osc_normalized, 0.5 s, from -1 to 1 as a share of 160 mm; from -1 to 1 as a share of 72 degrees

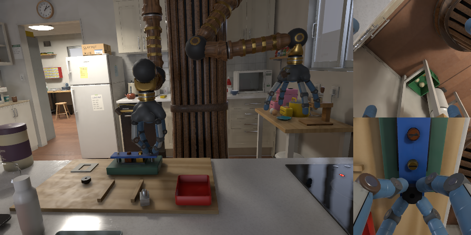R 538 -224 947, -1 0 -100, -68 73 0, 24, tips 0 -22 179, 22 -1 177, 0 22 178, -22 0 177. L 338 381 1044, 0 0 -100, 0 -100 0, 195, tips 0 110 179, 110 0 179, 0 -110 179, -110 0 179. Camera 1289 -91 1231, -97 -4 -22, -3 100 -5

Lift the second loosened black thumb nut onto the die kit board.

[-0.006, 0.002, 0.028, 0.002, -0.004, 0.372, 0.90, 0.000, 0.000, 0.000, 0.000, 0.000, 0.000, 0.000, 0.000, 0.000, 0.000, 0.000, 0.000, 0.000, 0.000, 0.000, 0.000, 0.000, 0.000, -1.00, 0.000, 0.000, 0.000, 0.000, 0.000, 0.000, 0.000, 0.000, 0.000, 0.000, 0.000, 0.000]
